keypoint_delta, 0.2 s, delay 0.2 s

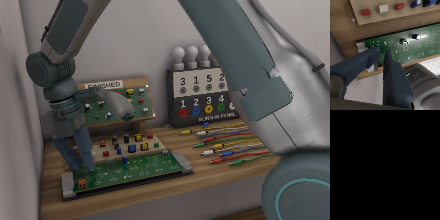R -199 351 654, 19 98 5, 97 -18 -15, 15. Base. Camera 398, -1 32 95, 100 3 0

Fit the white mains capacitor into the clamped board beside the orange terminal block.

R498502589502499474476497430 B500500500
